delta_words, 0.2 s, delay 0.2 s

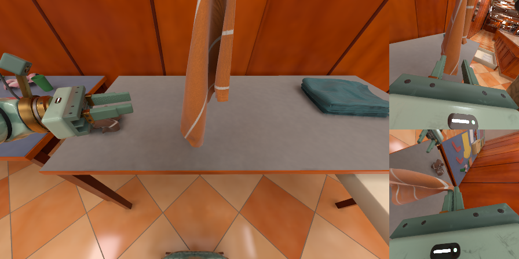R 43 -55 340, -86 49 17, -48 -87 9, 2. L -156 176 242, 91 11 41, 41 0 -91, 38. Base. Head 0 48. Camera 1215, 0 74 67, 100 0 0

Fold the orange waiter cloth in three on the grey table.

R right 4 up 1 away 23 cw 16 close 1 L right 12 up 1 away 15 ccw 5 B500500500
